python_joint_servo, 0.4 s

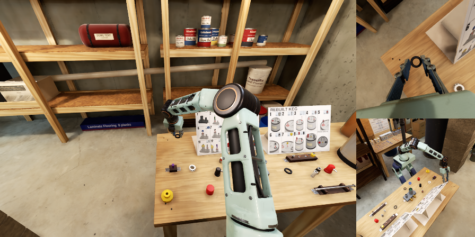R joints 14 52 42 84 -67 49 -103, 703 77 113, 41 -16 -90, -39 -92 -1, 36. Torso joints 301. Base. Camera 9 128 697, 83 -7 -56, -8 -100 0
arm.servo_j([0.245, 0.901, 0.736, 1.461, -1.174, 0.856, -1.791])
arm.gripper.move(0.036)
torso.move(0.301)
base.move(0.000, 0.000, 0.000)

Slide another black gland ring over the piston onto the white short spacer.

arm.servo_j([0.397, 0.725, 0.739, 1.636, -1.071, 0.865, -1.720])
arm.gripper.move(0.000)
